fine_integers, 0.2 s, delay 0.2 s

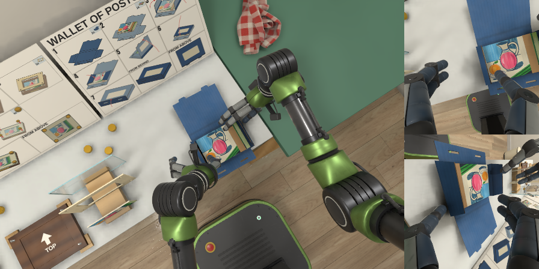R 519 -155 61, -13 70 -70, 8 71 70, 95, tips 0 -56 145, 12 55 147, -12 56 147. L 477 18 81, 44 -4 -90, -35 -93 -12, 85, tips 0 52 146, 12 -51 147, -12 -51 146. Base. Camera 386 35 944, 17 -9 -98, -50 -87 0
51872,-15530,6128,-345,-27671,-11445,9454,0,-5638,14535,1152,5490,14659,-1152,5562,14700,47729,1765,8141,-29648,5762,-6992,8537,0,5180,14580,1152,-5064,14687,-1152,-5070,14624,0,0,0

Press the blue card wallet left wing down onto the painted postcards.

51863,-15541,6130,-343,-27672,-11442,9456,0,-5688,14545,1152,5522,14656,-1151,5589,14698,48262,3203,7137,-29590,5736,-6972,8592,0,5152,14581,1151,-5005,14684,-1152,-5079,14616,0,8,0
